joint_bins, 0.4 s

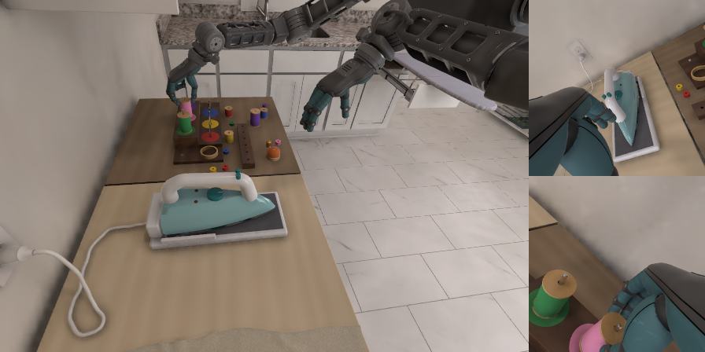R joints 31 41 -30 79 33 -58 23, 650 -386 124, 1 -2 -100, 100 -9 1, 33, tips 15 22 125, 24 70 125, 7 70 126, -10 42 58. L joints 78 39 -94 136 38 -93 97, 395 60 254, 0 0 -100, -100 0 0, 96, tips 15 12 123, 21 -106 124, 4 -106 125, -13 -107 122. Torso joints 550. Base. Camera 778 494 567, -34 -65 -68, -91 42 6

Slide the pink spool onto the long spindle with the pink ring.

127 127 127 126 127 131 128 48 127 126 128 129 129 128 128 128 128 128 128 128 128 128 128 128 128 128 128 255 128 128 128 128 128 128 128 128 128 128 128 128 128 128 128 128
